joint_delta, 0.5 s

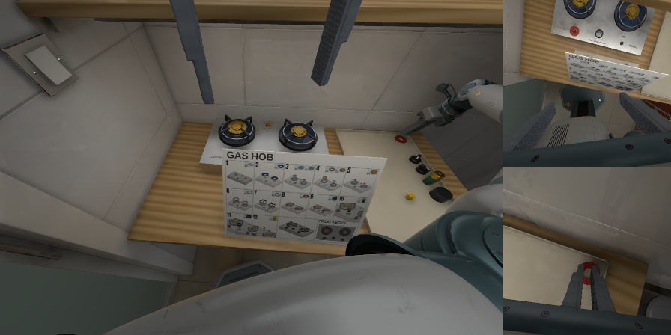R joints 81 80 -97 45 -69 60 149, 512 -894 51, 34 -6 -94, -15 -99 0, 14. L joints 130 2 -69 100 -46 100 -70, 310 -95 495, 0 -1 -100, 0 -100 1, 128. Torso joints 673. Base. Camera 125 -25 589, 58 -16 -80, -27 -96 0

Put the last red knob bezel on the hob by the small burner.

R496492501479508500499500 L500500500500500500500500 B500500500
